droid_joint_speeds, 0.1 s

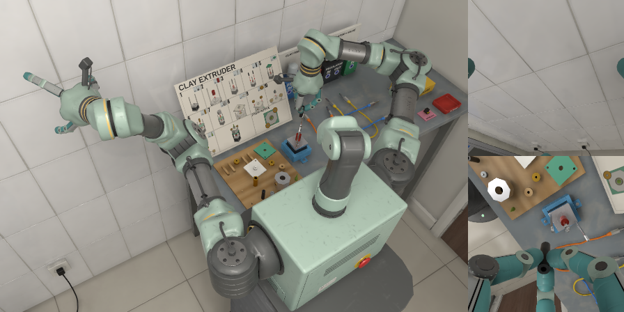R joints 98 58 -84 114 -124 124 -104, 434 -299 274, 0 0 -100, 46 -89 0, 6, tips 0 -12 145, 8 5 145, -10 5 145. L joints 83 -16 34 120 21 -144 101, 571 355 543, 91 24 -35, 25 -97 -2, 142, tips 0 82 147, 71 -41 147, -71 -41 147. Torso joints 449. Base. Camera -254 419 1236, 52 -35 -78, -54 -84 1

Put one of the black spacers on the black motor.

[-0.37, 0.04, -0.03, 0.05, -0.10, -0.37, 0.18, 1.00, 0.000, 0.000, 0.000, 0.000, 0.000, 0.000, 0.000, 0.000, 0.000, 0.00, 0.01, 0.01, 0.00, 0.01, 0.00, 0.00, 0.00, 0.000, 0.000, 0.000, 0.000, 0.000, 0.000, 0.000, 0.000, 0.000, 0.000, 0.000, 0.000, 0.00]
